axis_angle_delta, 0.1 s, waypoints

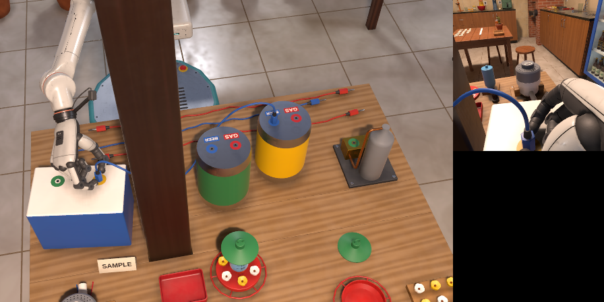R 907 -200 205, 32 50 -81, 86 -51 2, 12, tips 26 43 154, 27 91 156, 9 62 96, -14 59 84, -31 57 76. Base. Camera 1889 -34 1563, -59 13 -79, 19 98 1

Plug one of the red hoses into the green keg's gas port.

position: -0.3 -0.4 0.2; rotation: 0.95 -0.16 0.26 0.2; gripper: 1.5; thumb: -0.1 -0.4 0.0; index: -0.2 0.2 0.0; middle: 0.0 0.0 0.7; ring: 0.0 -0.2 0.8; little: 0.1 -0.1 0.7
base: 0.0 0.0 -0.1
